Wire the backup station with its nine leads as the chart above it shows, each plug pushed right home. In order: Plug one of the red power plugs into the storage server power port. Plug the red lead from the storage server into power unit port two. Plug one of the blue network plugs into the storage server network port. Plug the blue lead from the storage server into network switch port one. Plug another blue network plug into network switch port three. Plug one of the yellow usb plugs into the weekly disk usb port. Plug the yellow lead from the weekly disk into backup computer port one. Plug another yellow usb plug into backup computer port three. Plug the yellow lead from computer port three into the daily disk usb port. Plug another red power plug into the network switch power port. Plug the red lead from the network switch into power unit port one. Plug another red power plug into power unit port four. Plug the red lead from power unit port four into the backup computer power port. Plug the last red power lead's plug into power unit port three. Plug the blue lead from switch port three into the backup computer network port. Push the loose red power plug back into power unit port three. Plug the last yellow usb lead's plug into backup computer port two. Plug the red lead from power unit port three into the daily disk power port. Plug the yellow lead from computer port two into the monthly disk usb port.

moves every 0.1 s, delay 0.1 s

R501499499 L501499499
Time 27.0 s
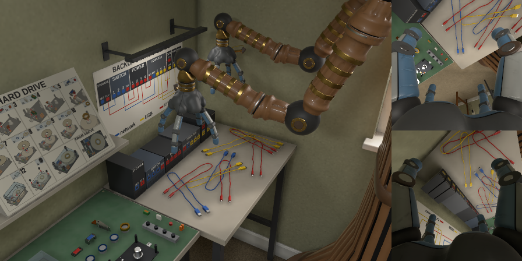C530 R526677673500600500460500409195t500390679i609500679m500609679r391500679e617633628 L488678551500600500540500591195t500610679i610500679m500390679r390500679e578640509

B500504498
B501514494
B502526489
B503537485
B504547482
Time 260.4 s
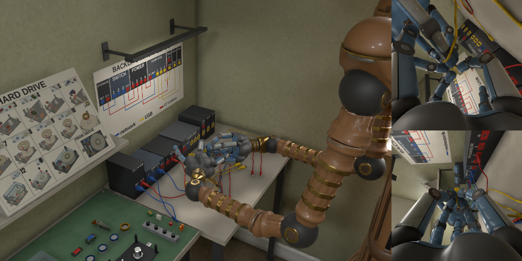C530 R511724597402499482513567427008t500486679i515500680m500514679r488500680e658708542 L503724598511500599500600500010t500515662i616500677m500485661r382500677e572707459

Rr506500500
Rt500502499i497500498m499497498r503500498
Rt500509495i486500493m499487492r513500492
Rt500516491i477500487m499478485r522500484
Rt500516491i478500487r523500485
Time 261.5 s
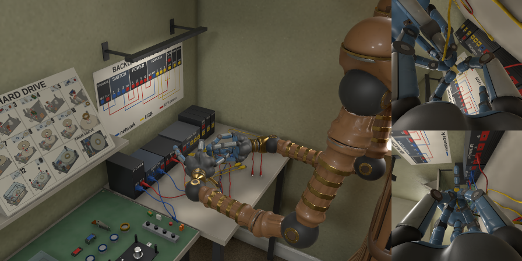C530 R511724597402499483512567427001t500490677i512500678m501510679r490500679e658708542 L503724598511500599500600500010t500515662i616500677m500485661r382500677e573707459

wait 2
Lt500491494m500514490
Lt500498499m500504498
Lt500501500m500499500
Lt500502500
Lt500503500m500498500
Lt500503500m500498500
Lt500507500i509500496m500493500r492500496
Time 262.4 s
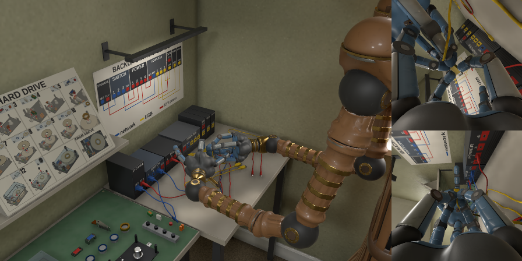C530 R511724597402499482512567427001t500490677i511501678m501510678r491499679e658708542 L503724598511500599500600500015t500517662i616500677m500483661r382500677e573707459

R501499500 Li517500491m500492501r484500491
Lt500505501i521500487m500491501r479500487
Li519500487m500497502r482500487
Li513500490m500500501r487500490
Lt500501500i506500496r495500496
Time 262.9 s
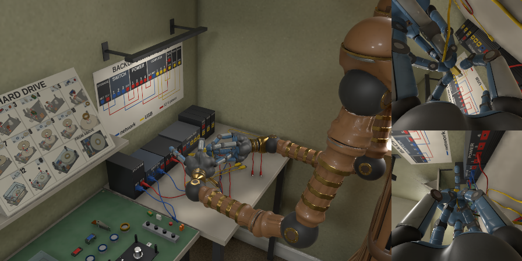C530 R511724597402499482513567427001t500490677i511501678m501510679r491499679e658708542 L503724598511500599500600500030t500524663i637500665m500474663r361500664e572707459

L502499498i507500494r495500496
L502499494i508500493r495500496
R501500502501501500500 L500498488499500500500
R503500508505502499500 L498496479498499499500i510499491
R506500515509502498500e498500503 L498494474496499497500
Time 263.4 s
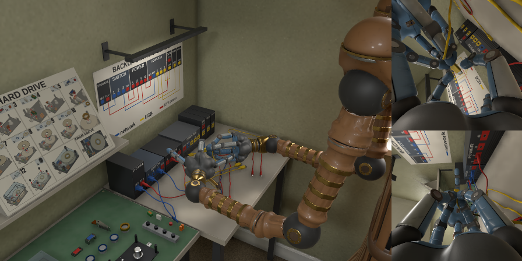C530 R511724598401500483512569428001t500490677i511501678m500510679r491499679e658708542 L502724594510501599500600499030t500525663i645500659m500475663r355500658e577709459

R508500520512503497500 L498491477494498494500i501500499e523504506
R508502523514504496500 L498489480493496492500i498500502e530506521
R509502525515504495500 L498488483492496491500i497500503e533505537
R511502531519505494500 L497484485490494486500e531502545
R512503537523506493500 L499484488488492480500e523499535
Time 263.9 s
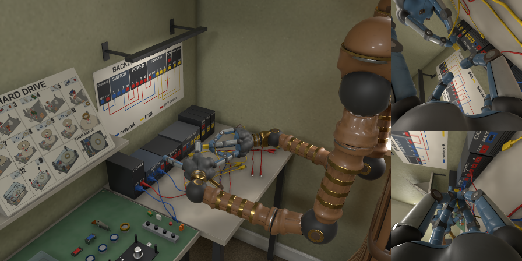C530 R515725610401511491514584448001t500490677i511501678m500510678r491499679e658708543 L500719582504512599515598488030t500525663i647500657m500475663r354500658e595711475

R513502541525507492500 L495482487488489476500
R514503543527508492500 L497483490490488472500
R515504543528508492500 L497485492492487469500
R515504544528508491500 L497486492493485469500e501499506
R514505546529508491500 L497485491493483469500e502498511
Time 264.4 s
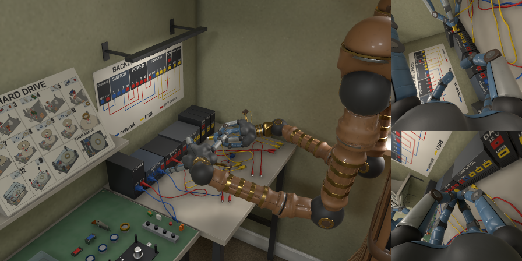C530 R522728635404525514524597493001t500490677i511501678m500510679r491499679e659709548 L497711577494532595565573480030t500525663i646500657m500475663r354500658e600710484

R513508547529508491500 L498484493495481468500e501498512
R511512546530509491500 L497485492496478467500e503497517
R507517543529508491500 L497487492496476466500e505495527
R502522539526508492500 L497489492497475467500e507491537
R498524532520507494500 L497491492499473468500
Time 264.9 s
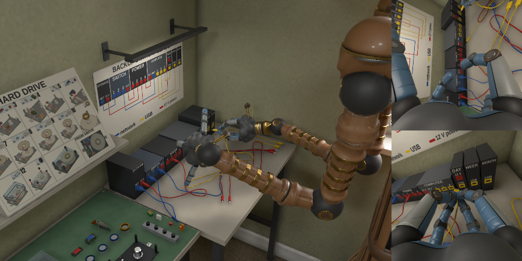C530 R528735662413525542542581540001t500490677i511501678m500510679r491499679e659711557 L494704572482548586598517511030t500525663i646500657m500475663r354500658e603707497

R495522522514504496500 L497493492500471469500
R495516513509503498500 L497495492501470470500
R496510506504502499500 L497496491502469472500
R498505501 L497498492502470474500
L498499493502473478500
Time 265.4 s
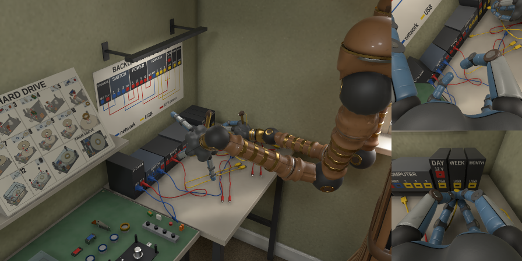C530 R525744672417520552549569552001t500490677i511501678m500510679r491499679e659711566 L491702567468561573570463561030t500525663i646500657m500475663r354500658e611696523

L498499494502479483500
L499499496501486489500
L500500498500492494500
L500500499
L500499499500499500500
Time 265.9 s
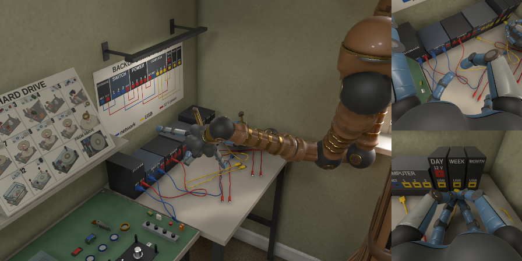C530 R525744672417520552549570552001t500490677i511501678m500510679r491499679e659711566 L490702565463567565538447576030t500525663i646500657m500475663r354500658e613689534

hold
hold
L501500499
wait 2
R500499498
Rt500510494i483499490m500481488r519501488
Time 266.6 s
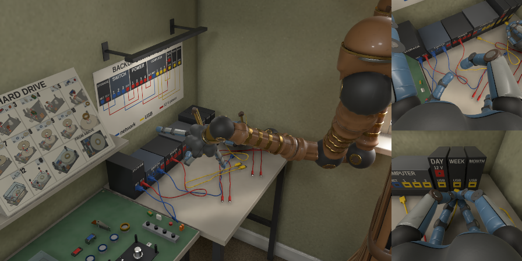C530 R525744672417520552549570552001t500490677i511501678m500510679r491499679e659711566 L490702565463567564538448576030t500525663i646500657m500475663r354500658e613688534

Rm500482488
hold
R501499499501500500500
R500498500503499499500
R500497500505499497500
